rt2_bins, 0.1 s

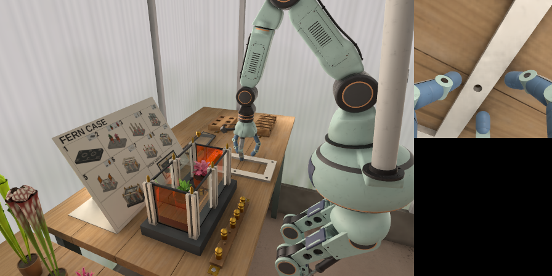R 315 8 21, 0 0 -100, -1 -100 0, 56, tips 0 -36 147, 31 18 147, -31 18 147. Base. Camera 99 879 504, 37 -83 -42, -92 -40 -2

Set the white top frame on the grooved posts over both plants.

0 128 128 127 128 128 128 156 128 128 128 128 128 128 128 128 128 128 128 128
